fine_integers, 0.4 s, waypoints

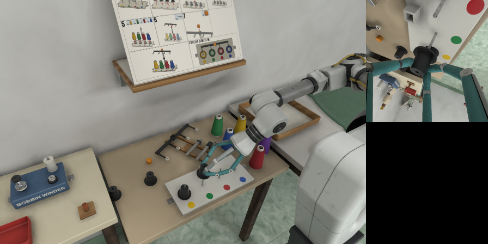R 374 62 117, 20 67 -72, -96 27 -1, 17, tips 0 -34 199, 4 4 198, -4 3 198. Camera -61 409 787, 68 -38 -63, -48 -88 2
37400,6200,11690,-14869,19505,5897,1710,0,-3441,19857,384,356,19842,-444,271,19809

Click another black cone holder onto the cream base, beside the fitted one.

37241,6180,9122,-15093,19502,5812,1795,0,-2176,19626,-1159,-634,19131,983,-531,19178
